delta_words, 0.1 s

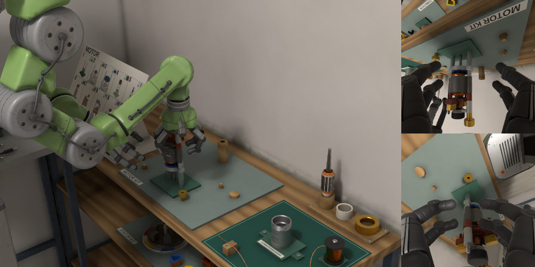R -91 774 1391, -4 99 16, -99 -1 -17, 34, tips 18 -25 130, 18 25 131, -18 25 131, -18 -25 130. L -223 812 1465, 73 67 11, -14 -1 99, 91, tips 18 54 146, 18 -54 147, -18 -54 147, -18 54 147. Base. Camera 927, -2 46 89, 100 5 0

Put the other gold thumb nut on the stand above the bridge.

R down 62 tipaway 0t500500500i500500500m500499500r500500500 L right 1 away 1 tipaway 0 open 1t500499501m500499500r500500500 B500500500
